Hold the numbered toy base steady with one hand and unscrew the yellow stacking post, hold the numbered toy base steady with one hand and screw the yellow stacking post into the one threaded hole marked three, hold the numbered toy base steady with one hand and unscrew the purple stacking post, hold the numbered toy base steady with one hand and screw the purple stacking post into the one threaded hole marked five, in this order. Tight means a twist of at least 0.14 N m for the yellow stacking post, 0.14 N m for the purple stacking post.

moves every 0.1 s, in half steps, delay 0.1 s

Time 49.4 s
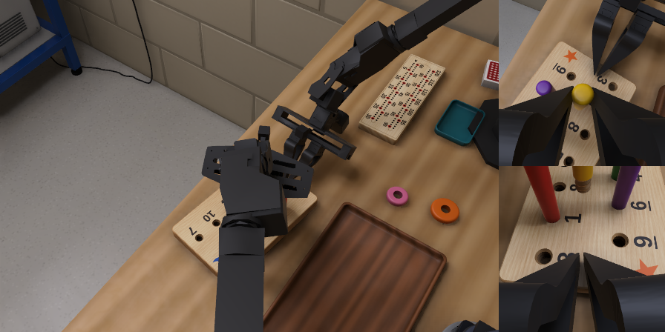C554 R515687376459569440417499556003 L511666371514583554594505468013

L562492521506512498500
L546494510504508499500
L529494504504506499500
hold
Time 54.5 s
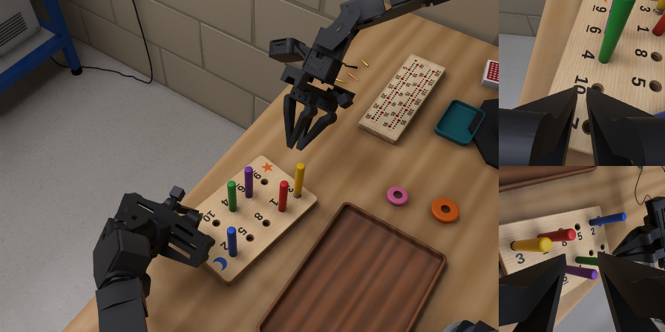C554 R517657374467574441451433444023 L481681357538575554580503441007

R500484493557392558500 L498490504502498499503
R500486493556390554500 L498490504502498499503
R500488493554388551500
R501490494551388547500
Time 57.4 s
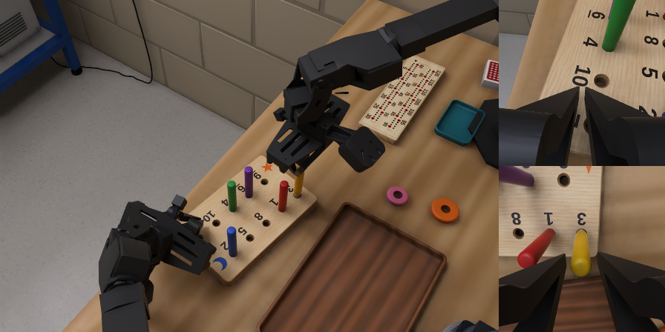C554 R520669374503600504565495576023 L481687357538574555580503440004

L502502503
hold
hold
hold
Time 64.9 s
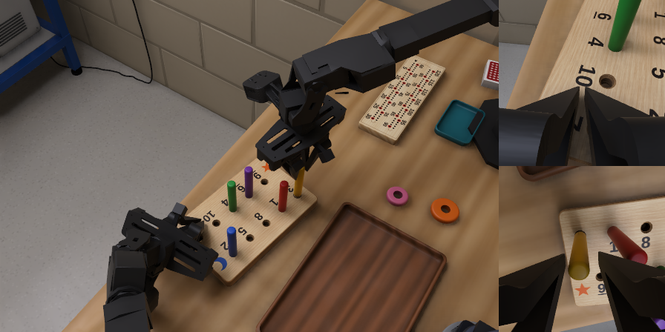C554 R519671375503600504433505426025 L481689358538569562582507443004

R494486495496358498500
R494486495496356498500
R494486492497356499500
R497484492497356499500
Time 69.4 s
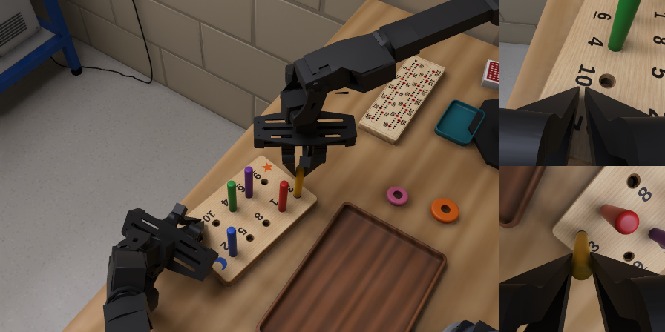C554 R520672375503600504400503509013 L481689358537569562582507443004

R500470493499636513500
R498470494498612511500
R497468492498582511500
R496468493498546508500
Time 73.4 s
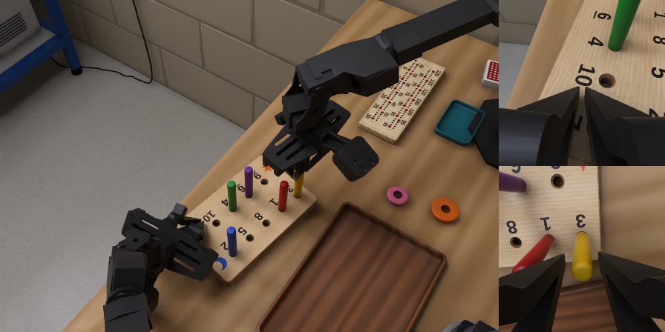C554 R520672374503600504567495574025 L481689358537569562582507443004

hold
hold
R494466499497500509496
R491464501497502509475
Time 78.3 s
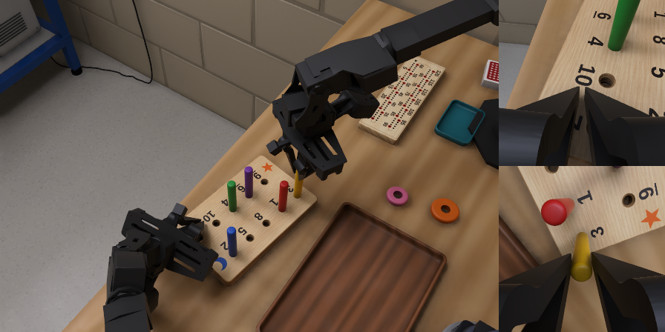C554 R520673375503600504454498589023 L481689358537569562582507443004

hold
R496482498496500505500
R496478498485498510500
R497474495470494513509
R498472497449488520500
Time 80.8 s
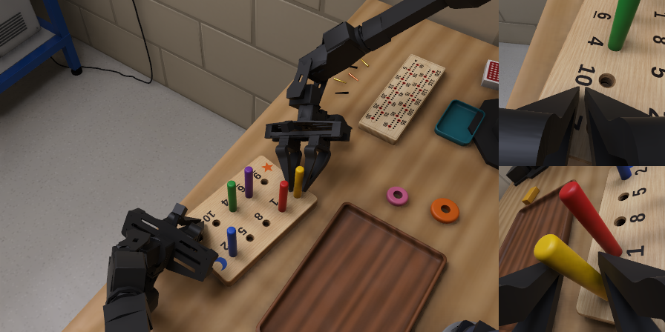C554 R521679368492546412421550534024 L481689357537569562582507443004

R499490496497510485500
R502488492498514482500
R503486486498522475500
R504484481497530471500
R504484478496538469500
R505482475495546467500
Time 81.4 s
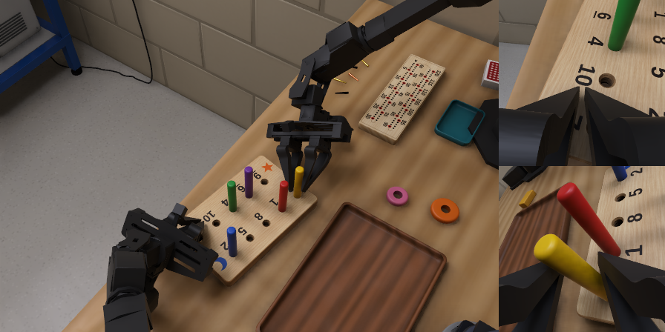C554 R520679367486547413423551539024 L481689357537569562582507443004

R503482476493550468500
R499482484491554470500
R495482489490554475500
R493482490490550478500
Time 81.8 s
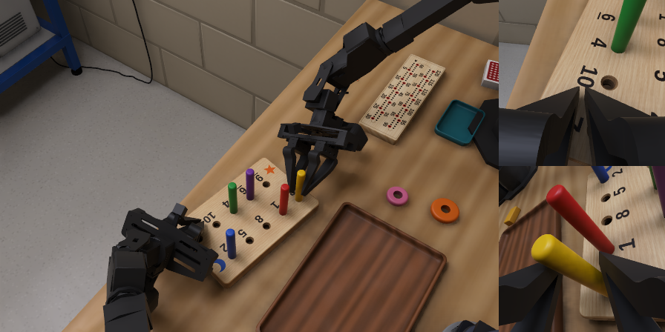C554 R520679366473548417434554553026 L481689357537569562582507443004

R493480490489542481500
R496482491490534482500
hold
hold
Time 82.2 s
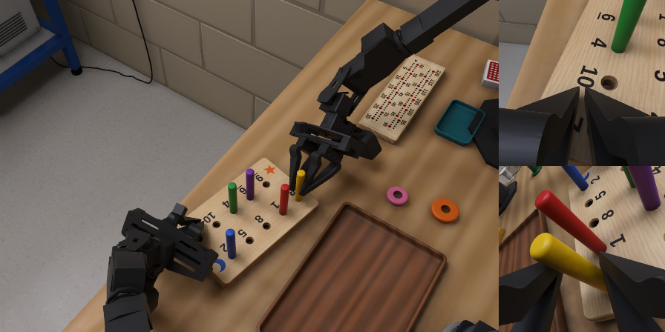C554 R520679366459550424447555565026 L481689357537569562582507443004

R497482492488516486500
R496482493487518485500
R493482493485524486500
R491482494485530486500
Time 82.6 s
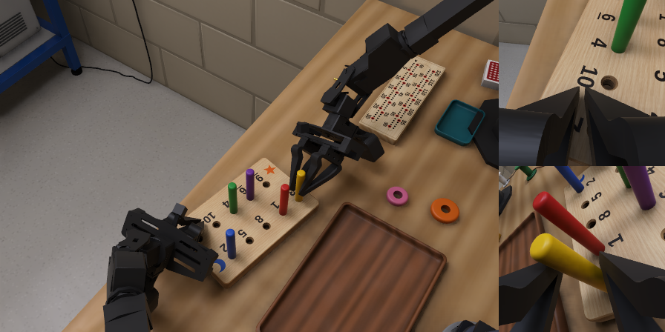C554 R519679365456550425450555566026 L481689357537569562582507443004

R489482495485534486500
R488482496484534484500
R487480499484532484500
R488482501483528485500
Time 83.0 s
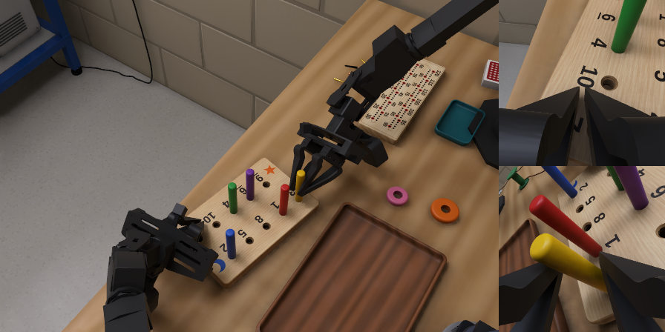C554 R519679365450550429455555570026 L481689357537569562582507443004

hold
R491482501
hold
hold
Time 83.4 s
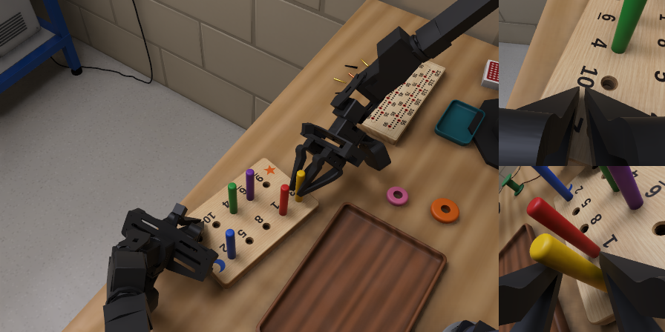C554 R519679365447550431459555572026 L481689357537569562582507443004

R494480499489508495500
R496480498497502502500
R496480498498500504500
R495478496497502502516
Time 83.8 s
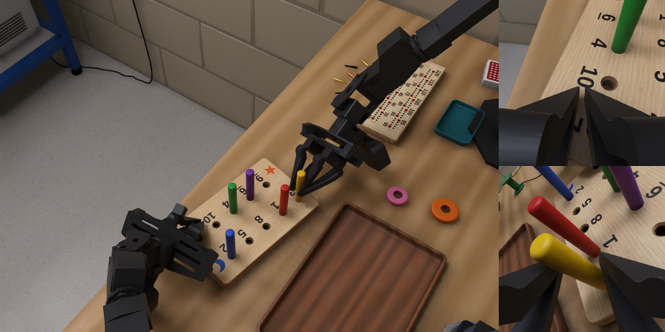C554 R519679365447550431456553573025 L481689357537569562582507443004

hold
hold
hold
R494476499
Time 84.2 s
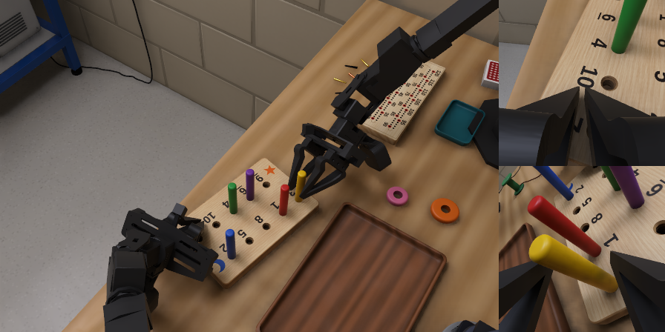C554 R519679365447550431458555572042 L481689357537569562582507443004

R501468504
R506458513500500507500
R510440522507496514500
R509426528519488524500
R500422522541472540500
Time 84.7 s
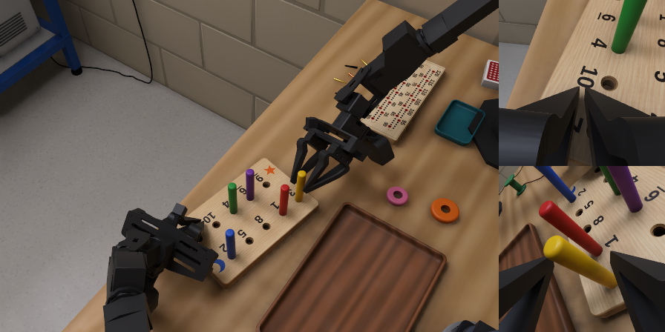C554 R520674367447550432455551573042 L481689357537569562582507443004

R492426513566456554500
R483436507587444567500
R482444502597436572500
R484452501602434571500
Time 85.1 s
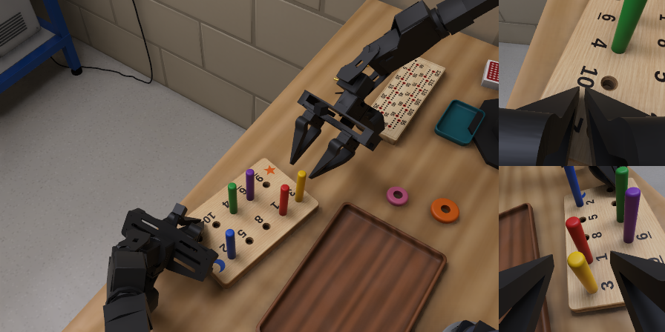C554 R520668369449562441426503567042 L481689357537569562582507443004

R482454505602432571500
R480454506602430571500
R478454507602432571503
R476454507598440574500
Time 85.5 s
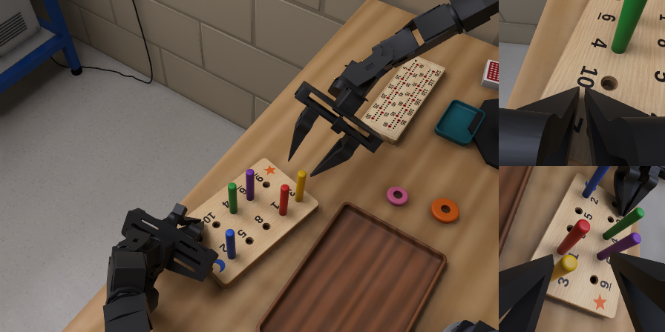C554 R519666370446572456416453526042 L481689357537569562582507443004

R471454507590454576500
R464460508569480577500
R456466510549500576500
R455468511549494576500
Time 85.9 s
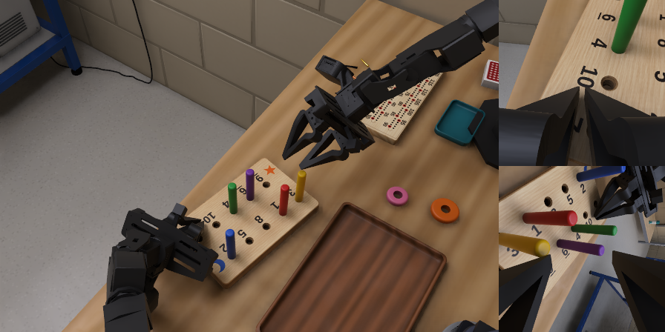C554 R515663371427563475440423478045 L481689357537569562582507443004

R456476513567478573500
R466480506584460566500
R473482506598446562500
R477486506604438557500
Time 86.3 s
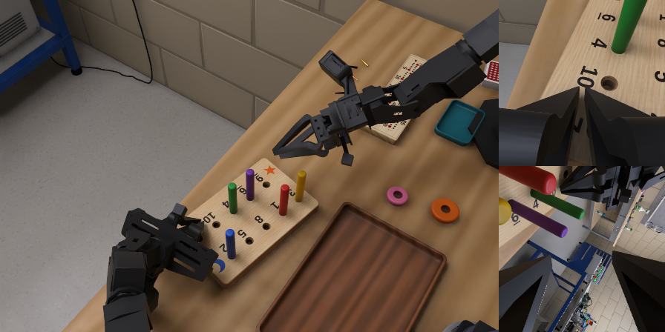C554 R508660373409536481484425435045 L481689357537569562582507443004

R479490505606434556500
R478490503605432559500
R479488497603430563500
R481488496600428565500
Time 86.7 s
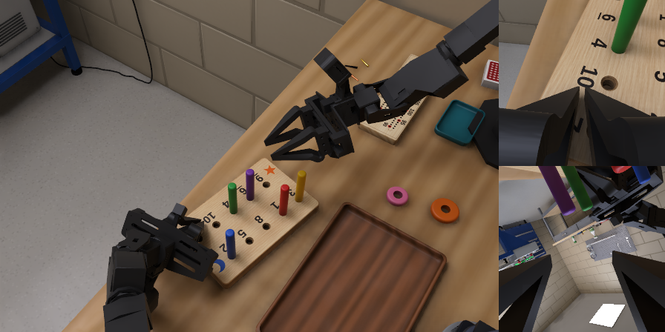C554 R505660374409525466526470408045 L481689357537569562582507443004

R481488493595426569500
R484494494590422569500
R487502495586420570500
R486522497576424562500
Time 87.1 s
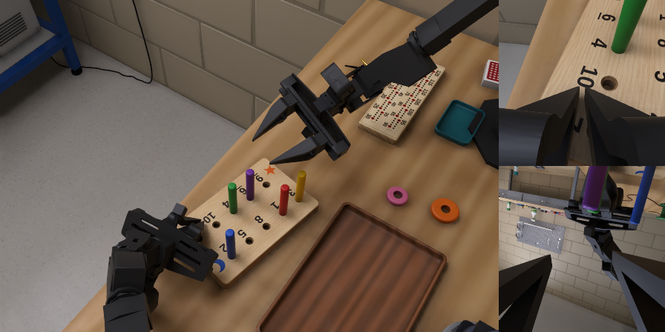C554 R502661373421519441561535429045 L481689357537569562582507443004

R484540498564432551500
R484552501541450532500
R485552503523470516500
R489534502
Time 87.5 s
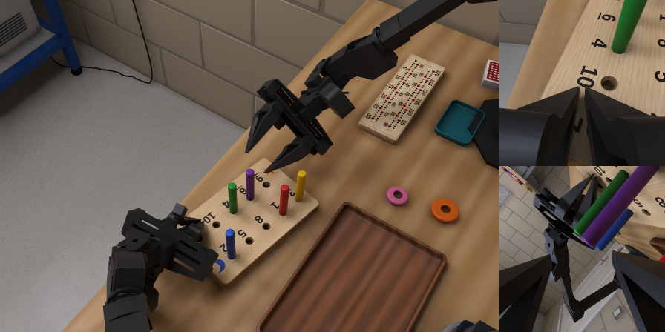C554 R500670373442525423566569472045 L481689357537569562582507443004

hold
hold
hold
R489488495
R486492490
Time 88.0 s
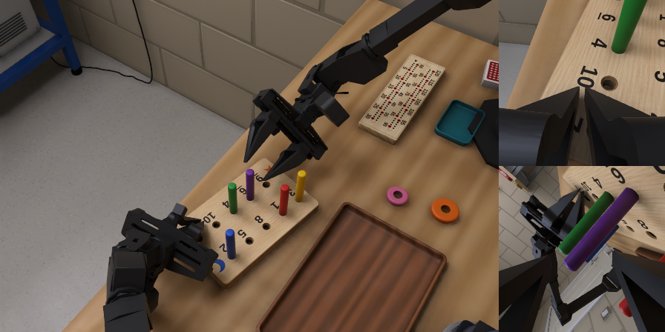C554 R500674373443526422567569474045 L481689357537569562582507443004

R482500484
R477504477
R475506474
R475504474
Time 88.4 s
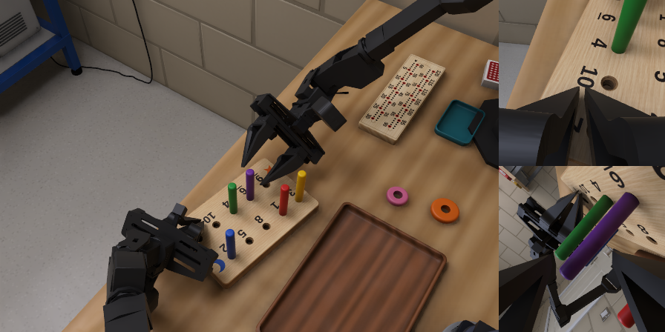C554 R499676371444526422567570474045 L481689357537569562582507443004

R477500477
R482494484
R484490491
R488486496501500504500
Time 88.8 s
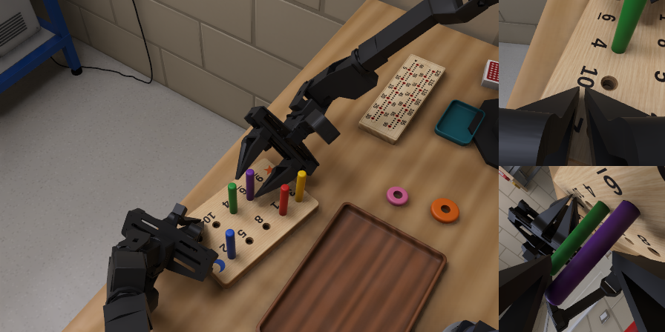C554 R497678367444526422567569475045 L481689357537569562582507443004

hold
hold
R492486498
R491486501499498503497
R491488501
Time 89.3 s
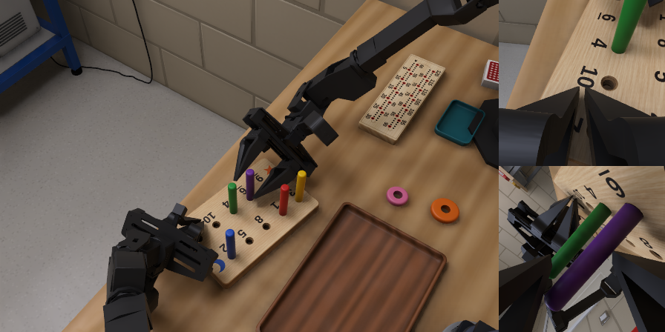C554 R496678367444526422567570475045 L481689357537569562582507443004

R489488502
hold
hold
R492484503
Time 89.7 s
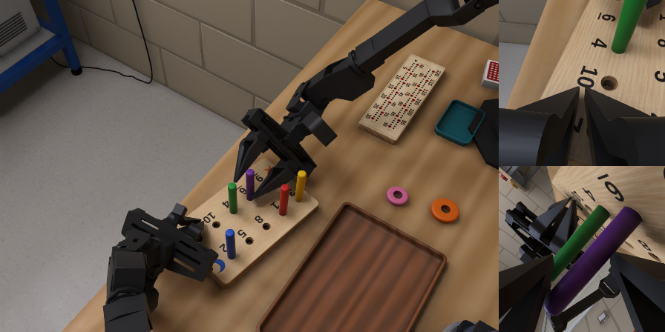C554 R496679367444527421568570476042 L481689357537569562582507443004

R492484503498500504460
R492484503498500504460
R494484502498500504461
hold
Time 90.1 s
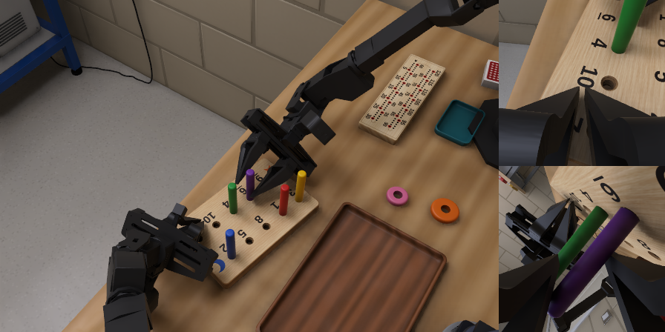C554 R496679367445527421570566473032 L481689357537569562582507443004

R493480500
R494478495509492520500
R497478488512488525500
R499476477519478535500
R501476466526470542500
R505476453529460546500
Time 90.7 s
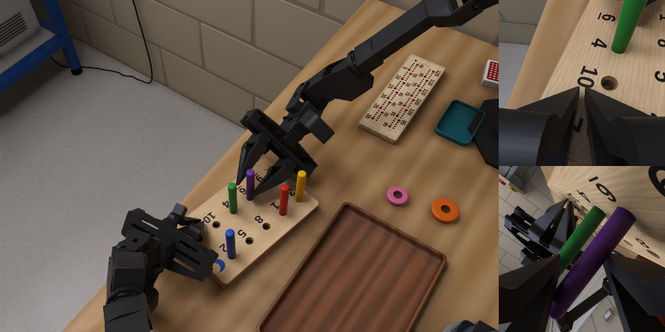C554 R496679367446527420571565473031 L481689357537569562582507443004

R507476442530454547500
R509476436529446550500
R512478432529442550500
R512478432526438550500
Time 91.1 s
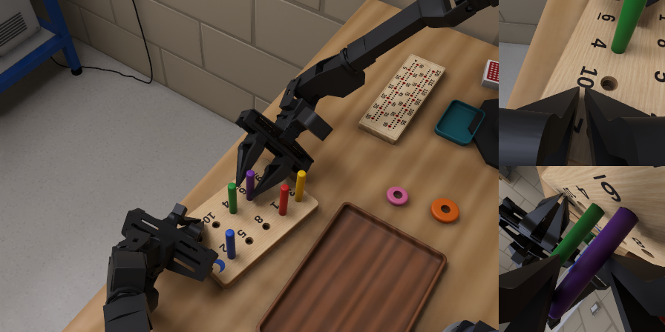C554 R496679367454528416572568483032 L481689357537569562582507443004

R514480432525438548500
R516480434523442548500
R517480436521448546500
R517480436518456548500
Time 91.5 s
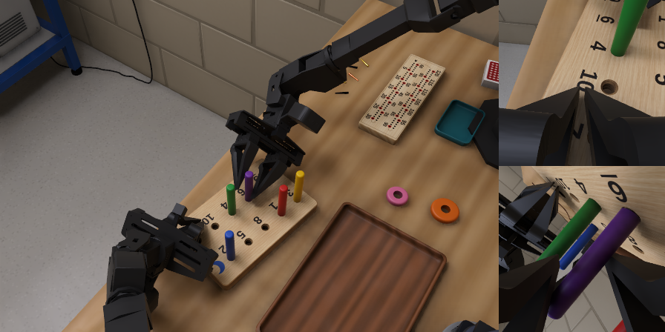C554 R496679366470531410573569499034 L481689357537569562582507443004

hold
hold
R514480435516464552500
R514480435517460554500
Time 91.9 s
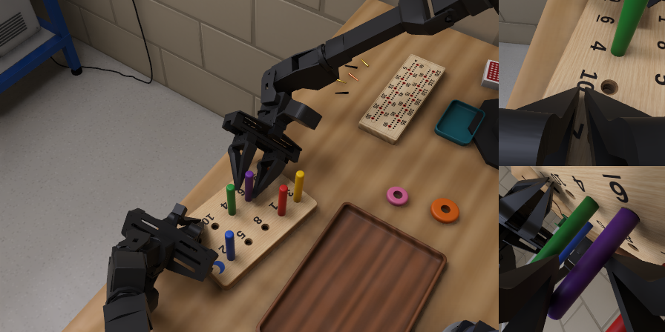C554 R496679366474532409573568503034 L481689357537569562582507443004

R514480435518456555500
R514482432518452555500
R494478499498504504500 L498478508506500501500
R494478499496508505500
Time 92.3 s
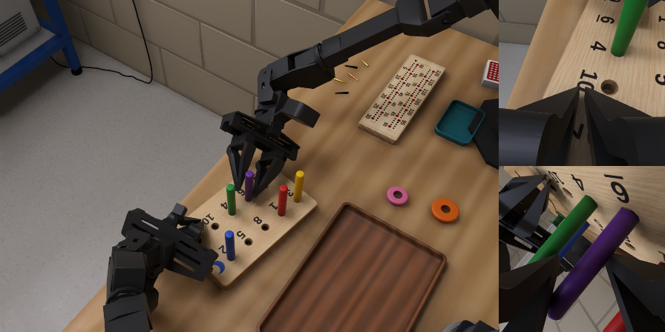C554 R496679366478533408573568508034 L481689357537569562582507443004

hold
hold
hold
L499488503503500501500
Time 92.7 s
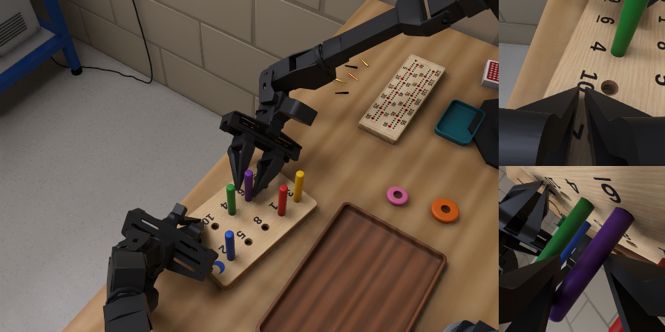C554 R496680367475531408578563501031 L481689358537569562582507443004

L499508496498500501500
L501530487494502502500
L501552477489502502500
L504566473488504503500
L503570472
L504572471
hold
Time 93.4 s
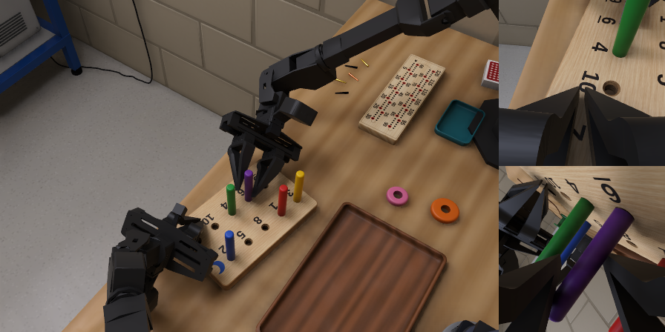C554 R496680367475531408578563501031 L481689358537568563582508443004

L503572469484502501500
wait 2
R494470495505494521500 L505574468
R492468491
R493466486507486532500 L505576468
R494466480509480542500
